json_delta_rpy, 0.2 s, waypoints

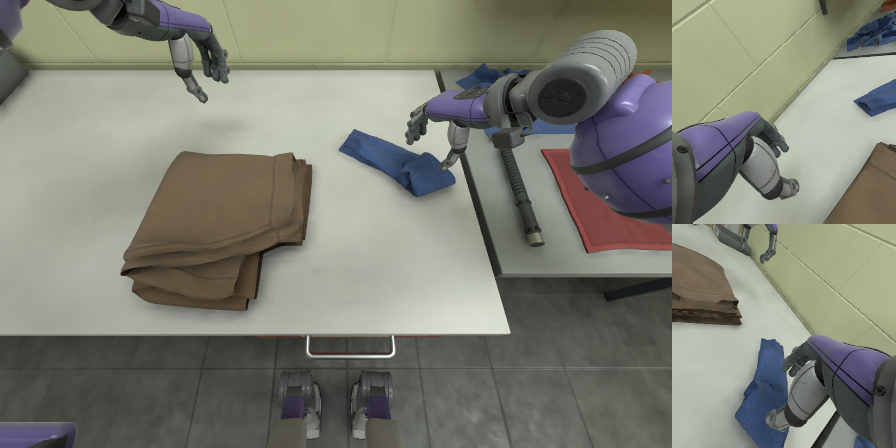R 505 -169 893, 5 4 -100, 79 61 6, 63, tips 15 8 124, 21 86 125, 4 86 125, -13 87 122. L 592 219 963, 0 0 -100, -94 34 0, 43, tips 15 -18 124, 21 -76 125, 4 -76 125, -13 -76 121. Base. Head 0 62. Camera 163 0 1250, 47 0 -88, 0 -100 0

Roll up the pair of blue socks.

{"right": {"position": {"x": -13.6, "y": -13.7, "z": 4.9}, "rotation": {"roll": 1.6, "pitch": -1.9, "yaw": -2.1}, "grip": 0.66, "thumb": {"thumb_x": 0.2, "thumb_y": 0.3, "thumb_z": 0.0}, "index": {"index_x": 0.0, "index_y": -0.4, "index_z": 0.0}, "middle": {"middle_x": 0.0, "middle_y": -0.4, "middle_z": 0.0}, "ring": {"ring_x": 0.0, "ring_y": 0.3, "ring_z": 0.0}}, "left": {"position": {"x": 0.2, "y": 0.2, "z": -0.1}, "grip": 0.45, "thumb": {"thumb_x": -0.4, "thumb_y": 0.0, "thumb_z": 0.0}, "index": {"index_x": 0.0, "index_y": -0.1, "index_z": 0.0}, "middle": {"middle_x": 0.0, "middle_y": -0.1, "middle_z": 0.0}, "ring": {"ring_x": 0.0, "ring_y": 0.5, "ring_z": 0.0}}, "base": {"forward": 0.0, "left": 0.3, "turn_left": 0.0}}
